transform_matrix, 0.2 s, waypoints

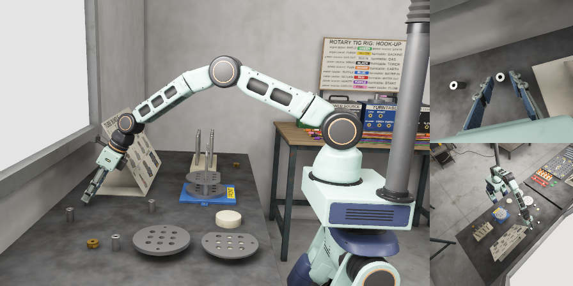R 792 -141 893, 50 1 -86, 1 -100 -1, 44. Base. Camera 372 1029 1360, 1 -97 -23, -100 -2 4
matrix: 0.864 0.007 0.503 0.792 0.003 -1.000 0.008 -0.141 0.503 -0.005 -0.864 0.893; gripper: 0.044
base: 0.000 0.000 0.000

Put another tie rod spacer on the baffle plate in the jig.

matrix: 0.864 0.007 0.503 0.792 0.003 -1.000 0.008 -0.141 0.503 -0.006 -0.864 0.893; gripper: 0.004
